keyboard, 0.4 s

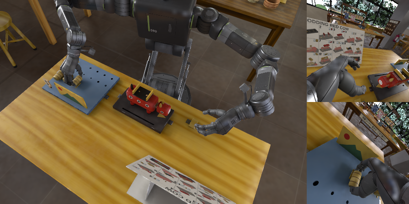R -395 876 715, 0 100 0, -48 0 -88, 45, tips 15 14 125, 24 74 125, 7 74 125, -10 40 62, -21 40 55. L 204 746 409, -69 61 40, 50 -1 87, 58, tips 15 -10 124, 24 -83 125, 6 -83 125, -10 -40 66, -22 -39 60. Base. Camera 900, 1 83 55, 100 -1 0

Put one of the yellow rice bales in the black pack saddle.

R> r2 x15 ring 0 1 -3 little -1 1 -3
